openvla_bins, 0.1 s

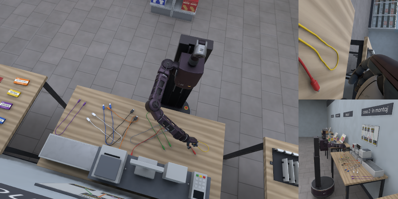R 326 357 1318, 24 90 36, 92 -33 22, 15, tips 14 20 90, 14 59 91, 6 36 62, -8 33 55, -18 32 50. Base. Camera 2210, 6 -43 -90

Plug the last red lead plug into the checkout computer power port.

133 135 133 128 127 125 49 128 128 128 128 128 128 128 128 128 128 128 128 128 128 128 128 128 128
